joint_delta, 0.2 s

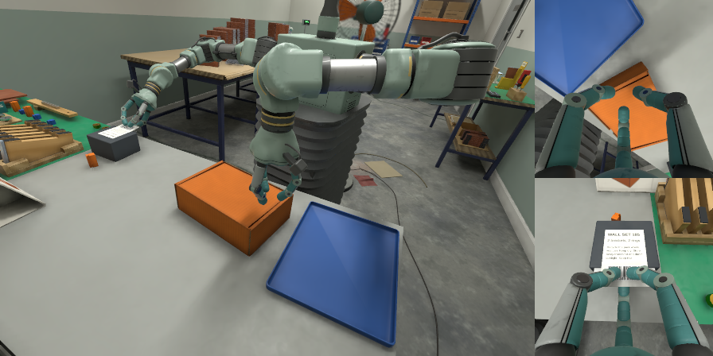R joints 109 100 -126 107 -99 25 -74, 461 -530 86, 77 16 -62, -12 -91 -39, 11, tips 0 -14 147, 11 7 146, -12 7 147. L joints 104 34 -103 94 -110 102 27, 527 175 158, 0 0 -100, 100 2 0, 30, tips 0 23 147, 20 -12 147, -20 -12 147. Torso joints 258. Base. Camera 888 412 476, -69 -47 -55, -60 79 8

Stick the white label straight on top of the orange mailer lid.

R500502503501500503497493t500503500i498498500m504498498 L500500500500500500500501t500500500i500500500m500500500 B500500500
